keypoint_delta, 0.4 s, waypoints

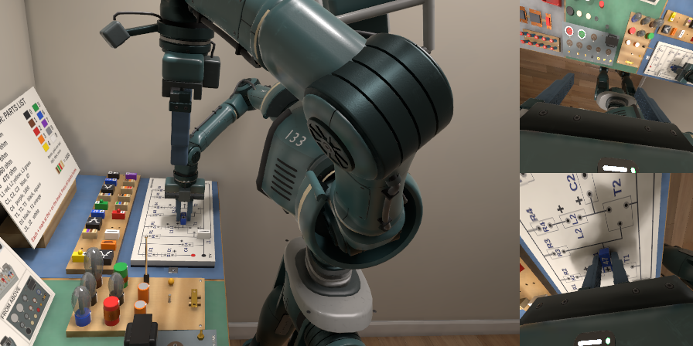R -142 682 998, 0 100 0, 99 0 13, 19. L -82 221 517, 0 100 0, -13 0 99, 110. Base. Camera 724, 6 45 89, 99 -13 0

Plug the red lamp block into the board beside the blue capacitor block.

R500494500490501498511501501 L501500500 B500500500
